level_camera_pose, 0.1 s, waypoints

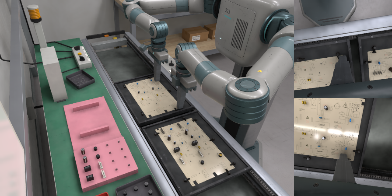R 58 659 1006, 0 100 0, -41 0 91, 0. L 153 658 790, 1 100 0, 41 0 -91, 0. Base. Camera 662, 1 62 79, 100 -1 0
R515665501500600500459500591000 L538665447501600500541500409000 B500500500

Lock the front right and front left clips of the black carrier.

R515663502500600500459500591000 L538663448500600500541500409000 B500499500
